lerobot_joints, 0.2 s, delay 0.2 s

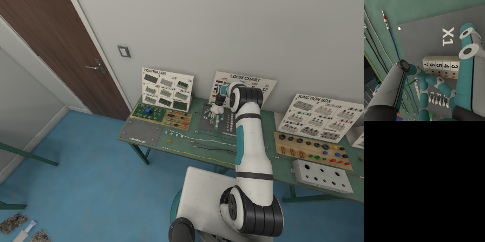R joints -9 69 65 3 67 69, 628 104 899, -36 -1 -93, 44 -88 -16, 1, tips 0 -7 131, 102 -34 137, 7 6 132, -7 7 132, -103 -33 138. Torso joints 827. Base. Camera 13 205 1760, 53 14 -83, 25 -97 0
{"j1.pos": -9.1, "j2.pos": 68.8, "j3.pos": 64.6, "j4.pos": 3.0, "j5.pos": 67.2, "j6.pos": 69.3, "grip.pos": 1, "thumb_x.pos": 0.0, "thumb_y.pos": -7.4, "thumb_z.pos": 130.9, "index_x.pos": 102.4, "index_y.pos": -33.6, "index_z.pos": 137.3, "middle_x.pos": 6.7, "middle_y.pos": 6.1, "middle_z.pos": 131.8, "ring_x.pos": -6.6, "ring_y.pos": 7.1, "ring_z.pos": 132.4, "little_x.pos": -102.6, "little_y.pos": -33.3, "little_z.pos": 137.6, "t1.pos": 826.8, "forward.pos": 0.0, "left.pos": 0.0, "turn_left.pos": 0.0}

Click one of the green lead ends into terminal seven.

{"j1.pos": -9.1, "j2.pos": 68.8, "j3.pos": 64.7, "j4.pos": 3.0, "j5.pos": 67.2, "j6.pos": 69.3, "grip.pos": 11, "thumb_x.pos": 0.0, "thumb_y.pos": -17.7, "thumb_z.pos": 132.5, "index_x.pos": 112.1, "index_y.pos": -36.2, "index_z.pos": 129.2, "middle_x.pos": 9.6, "middle_y.pos": 12.7, "middle_z.pos": 132.2, "ring_x.pos": -9.9, "ring_y.pos": 12.7, "ring_z.pos": 132.6, "little_x.pos": -113.5, "little_y.pos": -37.0, "little_z.pos": 128.4, "t1.pos": 826.8, "forward.pos": 0.0, "left.pos": -0.2, "turn_left.pos": 0.0}
